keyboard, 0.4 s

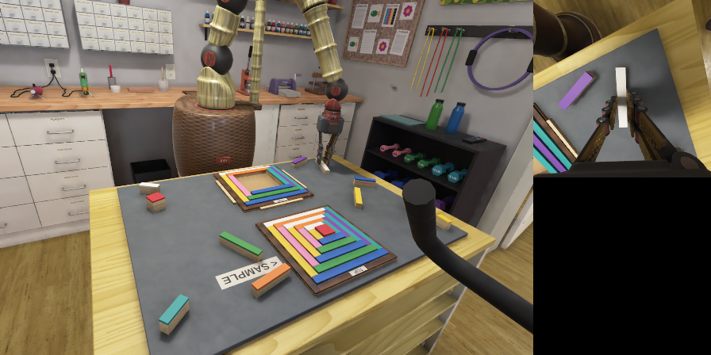R 269 415 1060, 0 100 0, 99 0 13, 18. Base. Camera 1322, 4 44 90, 100 -9 0

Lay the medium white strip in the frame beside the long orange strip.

> a29 r32 s15 e7 x6
